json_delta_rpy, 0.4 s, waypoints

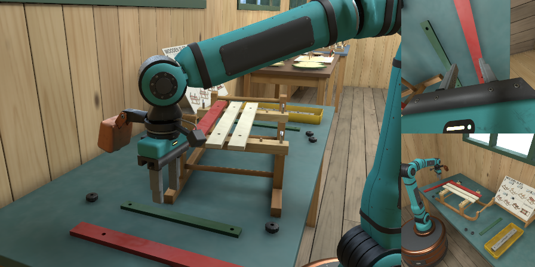R 519 232 144, 0 -1 -100, 19 98 -1, 49. Camera 275 813 482, 27 -91 -33, -96 -28 0

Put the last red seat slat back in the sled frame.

{"arm": {"position": {"x": 4.5, "y": 23.6, "z": -92.4}, "rotation": {"roll": 0.7, "pitch": -0.2, "yaw": 4.6}}}
